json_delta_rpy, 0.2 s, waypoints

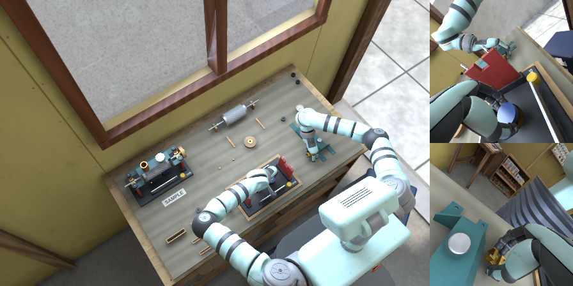R 414 -278 26, 0 1 -100, -96 29 0, 26, tips 13 20 105, 20 58 105, 5 59 105. L 413 -50 61, -3 -2 -100, -36 93 -1, 29, tips 13 -18 104, 20 -61 105, 5 -59 105. Base. Camera 45 435 1609, 37 -22 -90, -55 -83 -3

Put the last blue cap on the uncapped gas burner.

{"right": {"position": {"x": 0.1, "y": 0.0, "z": 0.2}, "rotation": {"roll": -0.4, "pitch": -0.1, "yaw": -0.4}, "grip": 0.21, "thumb": {"thumb_x": 0.0, "thumb_y": 6.0, "thumb_z": 0.0}, "index": {"index_x": 0.0, "index_y": -4.0, "index_z": 0.0}, "middle": {"middle_x": 0.0, "middle_y": -4.0, "middle_z": 0.0}}, "left": {"position": {"x": -0.2, "y": 0.1, "z": -0.6}, "rotation": {"roll": 0.0, "pitch": 0.1, "yaw": 0.0}, "grip": 0.19, "thumb": {"thumb_x": 0.0, "thumb_y": -1.0, "thumb_z": 0.0}, "index": {"index_x": 0.0, "index_y": 1.0, "index_z": 0.0}, "middle": {"middle_x": 0.0, "middle_y": 1.0, "middle_z": 0.0}}, "base": {"forward": -0.1, "left": -0.2, "turn_left": 0.0}}
